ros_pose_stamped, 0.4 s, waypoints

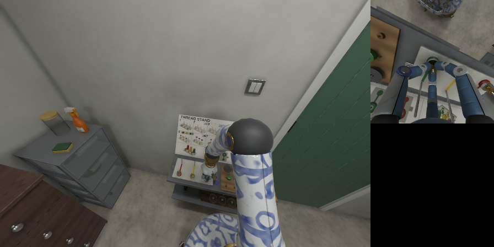R 410 159 45, -1 0 -100, -1 100 0, 8, tips 0 -11 146, 12 7 146, -10 6 146. Base. Camera 21 177 784, 73 23 -65, 30 -95 0
pose: {position: {x: 0.4100, y: 0.1592, z: 0.0448}, orientation: {x: 0.003, y: -1.000, z: 0.002, w: 0.004}}
gripper: {position: 0.0085}
thumb: {thumb_x: 0.0000, thumb_y: -0.0109, thumb_z: 0.1460}
index: {index_x: 0.0120, index_y: 0.0069, index_z: 0.1461}
middle: {middle_x: -0.0101, middle_y: 0.0064, middle_z: 0.1460}
base: {forward: 0.0000, left: 0.0000, turn_left: 0.000}

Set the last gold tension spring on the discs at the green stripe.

pose: {position: {x: 0.4101, y: 0.1593, z: 0.0448}, orientation: {x: 0.008, y: -1.000, z: 0.002, w: 0.004}}
gripper: {position: 0.0105}
thumb: {thumb_x: 0.0000, thumb_y: -0.0119, thumb_z: 0.1460}
index: {index_x: 0.0135, index_y: 0.0074, index_z: 0.1462}
middle: {middle_x: -0.0113, middle_y: 0.0070, middle_z: 0.1462}
base: {forward: 0.0000, left: 0.0001, turn_left: 0.000}
